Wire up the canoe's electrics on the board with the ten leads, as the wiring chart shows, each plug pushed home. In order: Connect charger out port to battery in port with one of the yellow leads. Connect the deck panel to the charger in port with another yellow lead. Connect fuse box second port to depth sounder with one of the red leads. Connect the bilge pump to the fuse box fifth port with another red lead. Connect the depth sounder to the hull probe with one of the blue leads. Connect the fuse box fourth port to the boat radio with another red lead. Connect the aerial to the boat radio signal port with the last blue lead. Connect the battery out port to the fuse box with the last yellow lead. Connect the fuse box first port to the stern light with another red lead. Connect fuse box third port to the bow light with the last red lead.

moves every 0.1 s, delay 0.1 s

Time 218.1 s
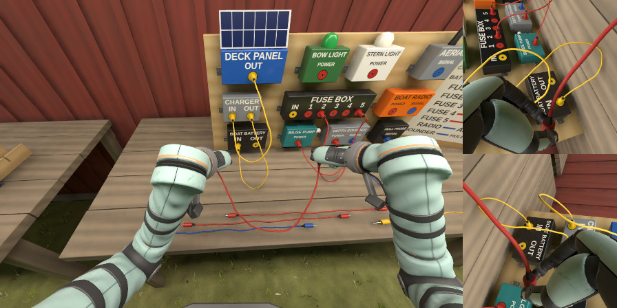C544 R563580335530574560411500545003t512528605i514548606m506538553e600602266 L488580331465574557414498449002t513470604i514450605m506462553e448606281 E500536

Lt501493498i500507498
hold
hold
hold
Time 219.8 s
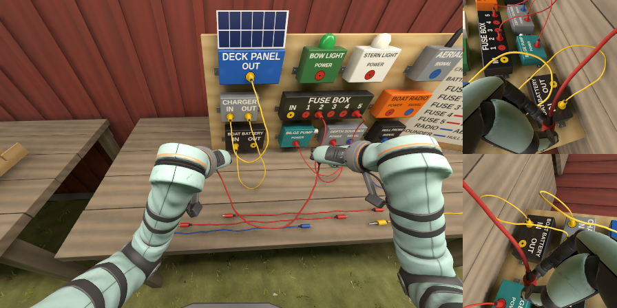C544 R563579335531574560411501545003t512528605i514548606m506538553e601602266 L488580331465574557414499449003t513471604i513449605m506462553e448606281 E500536

R504500498 B504457500
B504450500
B504444501
B505440501
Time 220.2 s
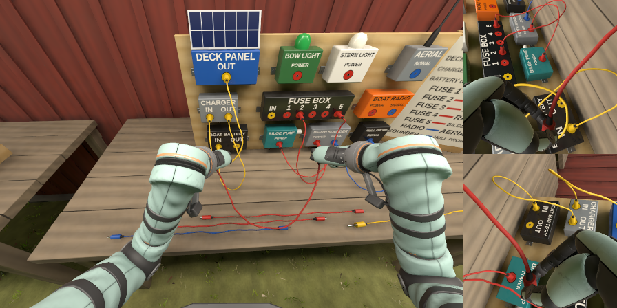C544 R563580335531574560411501545003t512528605i514548606m506538553e598602266 L488580331465574557414499449003t513471604i513449605m506462553e445606281 E500536

B506436501
B506433501
B506432501
B506432501
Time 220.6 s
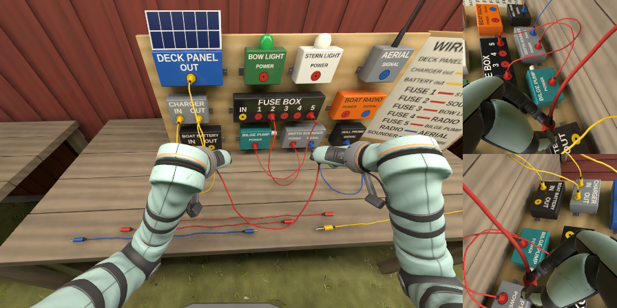C544 R563580335531574560411500545003t512528605i514548606m506538553e597602266 L488580331465574557414498449003t513471604i513449605m506462553e444606281 E500536

B506432501
B505434501
B505438500
B505442500
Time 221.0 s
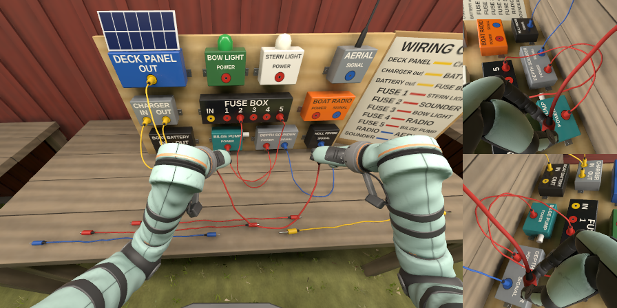C544 R562580335530574560411500545003t512528605i514548606m506538553e596602266 L488580331465574557414498449003t513471604i513449605m506462553e444606281 E500536

B505448501
B504454501
Rt504522492 B503461500
B502469500
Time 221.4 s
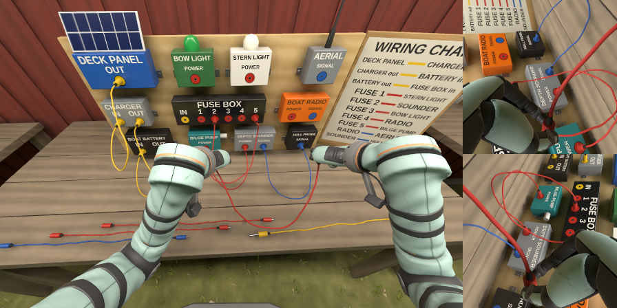C544 R562580335530574560411500545003t512528605i514548606m506538553e597602266 L487580331465574557414498449003t513471604i513449605m506462553e444606280 E500536

B502478501
B501487501
hold
hold
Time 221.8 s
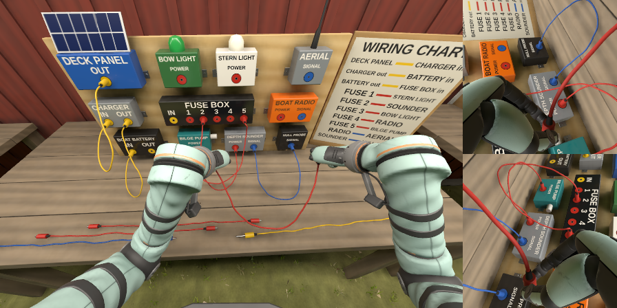C544 R562580335530574560411500545003t513528605i514548606m506538553e599602267 L487580331465574557414498449003t513471604i513449605m506462553e446606281 E500536

hold
hold
hold
R499499503500498500500 L503498503500502500500e491496506
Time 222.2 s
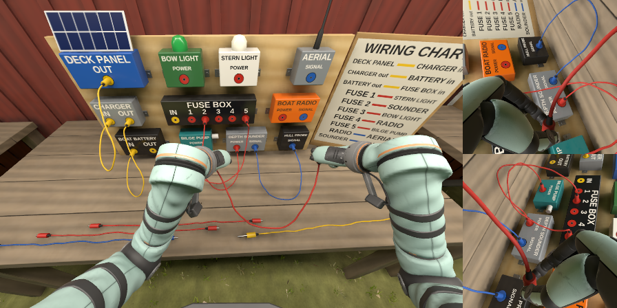C544 R563580335531574560411500545003t513528605i514548606m506538553e601602266 L488580331465574557414498449003t513471604i513449605m506462553e448606281 E500536

R495498508500495500500 L504498509500505500500e482491513
R491498515500492500500 L505499516500508499500e470483520
R489498521500489500500 L508499523500511499500t501491498i501509497e469479521
R488498527499486500500 L512499529499514499500t501489497i501511496e479480517
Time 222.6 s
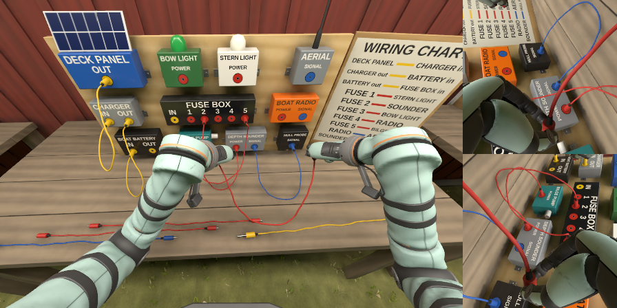C544 R560580340525574562407501536003t513528605i514548606m506538553e599601269 L491580337470574560410498457003t513471604i513449605m506462553e441602286 E500536

R487498531499484501500 L515498533499517499500t501487496i502513495e489483513
R486497533500483501500 L515497535500518498500t502485494i503515494e495485512
R486497532500483500500 L514497535500517498500t502484493i503516493
R487498532500486500500 L512498535500515499500t502482492i503518492
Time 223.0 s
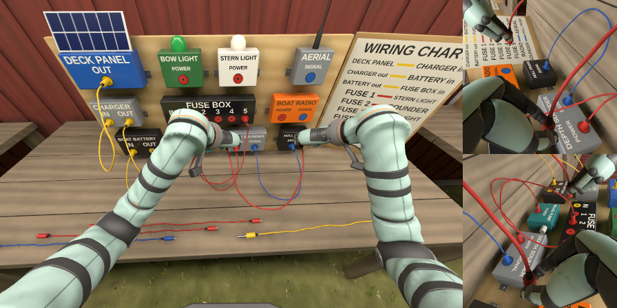C544 R554580354508575565401500513003t513528605i514548606m506538553e593598278 L498580352486575564402499480002t513470604i514450605m506462553e435594293 E500536

R489498531500489501500 L509498533501512499500t502482493
R492498526500492500500e483488519 L506498528501508499500i503517493
R496497521501496500500 L503498522501505499500
R498497515501498500500 L501498515
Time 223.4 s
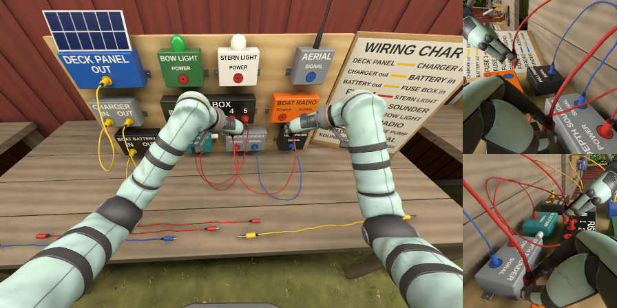C544 R550580367498576565400500497003t513528605i514548606m506538553e587592287 L502580366497576565400499495002t512471604i513450605m506462553e437587297 E500536

R499498509 L499498509
R499498504 L499498505t502485494i503515494
R499498502 L499498502t501491497i501509497
Lt501493498i501507498
